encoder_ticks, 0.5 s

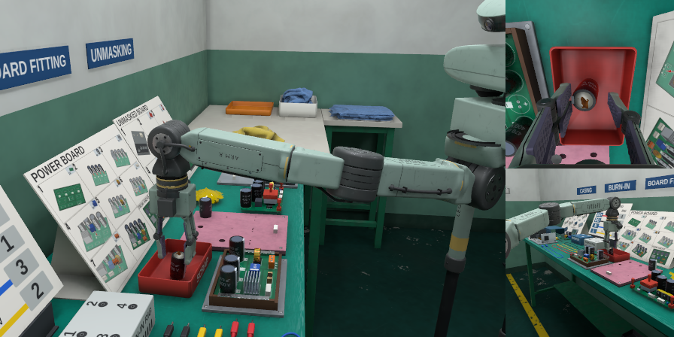R joints -20 102 92 49 80 97 85, 898 -51 68, 0 0 -100, 91 -41 -1, 50. Torso joints 577. Base. Camera 952 814 543, -24 -92 -32, -97 24 1
1816,3206,3093,2604,2958,3148,3020,50,577,0,0,2048

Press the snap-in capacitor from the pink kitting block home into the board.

1863,3254,3084,2637,2919,3177,2603,52,577,0,0,2048
